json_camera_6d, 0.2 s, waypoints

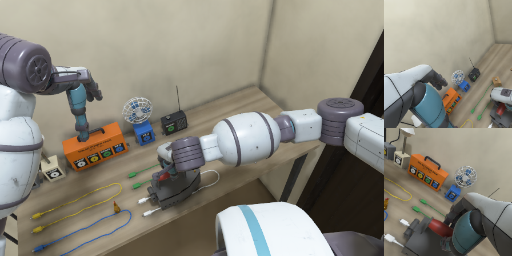R -75 156 922, 4 68 73, -46 -63 62, 23, tips 22 37 153, 33 80 155, 10 80 154. L -257 -37 648, 6 68 73, 8 72 -69, 119, tips 21 14 152, 30 -130 154, 6 -130 154. Camera 927, -6 -68 -73
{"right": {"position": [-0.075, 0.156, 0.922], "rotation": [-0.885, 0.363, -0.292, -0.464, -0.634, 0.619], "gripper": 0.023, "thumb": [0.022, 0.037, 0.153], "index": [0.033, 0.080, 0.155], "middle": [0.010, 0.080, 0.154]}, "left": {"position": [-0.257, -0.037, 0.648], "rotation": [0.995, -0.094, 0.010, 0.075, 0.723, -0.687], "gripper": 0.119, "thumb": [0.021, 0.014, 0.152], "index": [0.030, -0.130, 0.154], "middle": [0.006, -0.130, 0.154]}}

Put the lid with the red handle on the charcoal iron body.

{"right": {"position": [-0.075, 0.158, 0.924], "rotation": [-0.885, 0.362, -0.293, -0.464, -0.634, 0.619], "gripper": 0.008, "thumb": [0.024, 0.057, 0.147], "index": [0.032, 0.069, 0.152], "middle": [0.009, 0.070, 0.150]}, "left": {"position": [-0.256, -0.037, 0.648], "rotation": [0.996, -0.094, 0.010, 0.075, 0.723, -0.687], "gripper": 0.119, "thumb": [0.021, 0.014, 0.152], "index": [0.030, -0.130, 0.154], "middle": [0.006, -0.130, 0.154]}}
